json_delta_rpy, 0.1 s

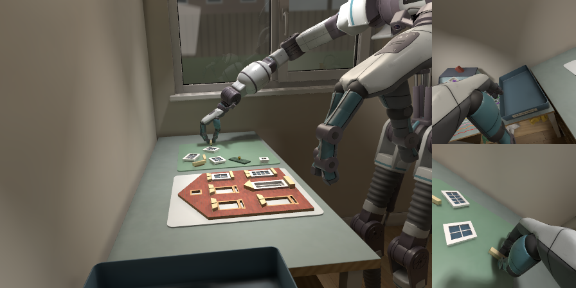R 563 -671 32, 0 0 -100, 97 -24 0, 5, tips 21 44 153, 29 71 155, 6 70 155. L 673 483 287, 0 0 -100, -100 0 0, 119, tips 21 13 152, 30 -130 154, 6 -130 154. Base. Camera 977 781 418, -28 -92 -26, -95 30 -5

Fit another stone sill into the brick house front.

{"right": {"position": {"x": -0.1, "y": 0.0, "z": 0.8}, "grip": 0.00}}
